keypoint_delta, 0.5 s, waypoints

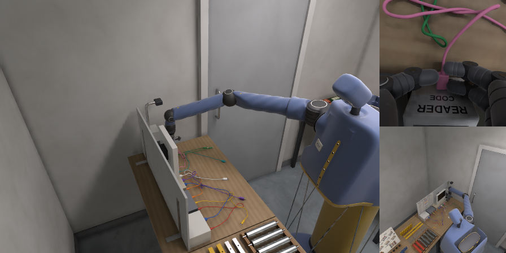R -184 1352 1597, -5 100 -8, 44 -5 -90, 8, tips 0 -17 158, 15 10 159, -15 17 160. Base. Camera 1389, -2 56 83, 100 3 0

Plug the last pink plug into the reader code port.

R496501499504499492497500507t500517490i500487493m500486493 B500500500
